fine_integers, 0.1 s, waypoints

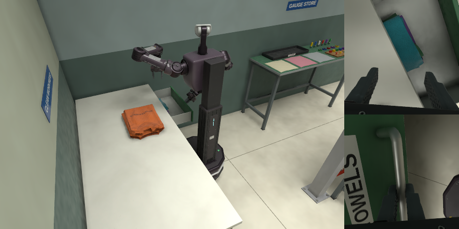R 324 -1 687, 6 82 -58, -4 -57 -82, 12. L 420 238 1001, 0 0 -100, -56 -83 0, 67. Base. Camera -1276 917 1921, 72 -35 -60, -45 -89 -3
32365,-69,68746,-21832,781,-428,1174,42033,23781,100142,30044,-9166,50,6718,0,0,0

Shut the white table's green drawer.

32845,5294,68746,-21800,873,-423,681,42063,23809,100117,30036,-9252,23,6719,23,-42,-6
